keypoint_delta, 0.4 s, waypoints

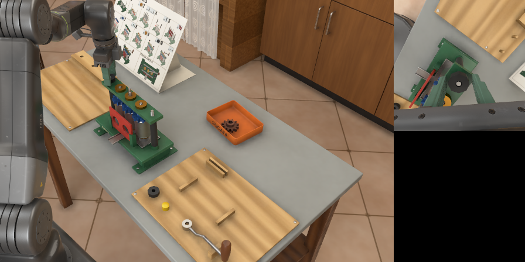R -271 799 1110, 0 100 0, 14 0 99, 44. Base. Camera 994, 1 68 73, 100 -1 0

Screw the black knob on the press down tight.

R500500499556500521444499482 B500500500
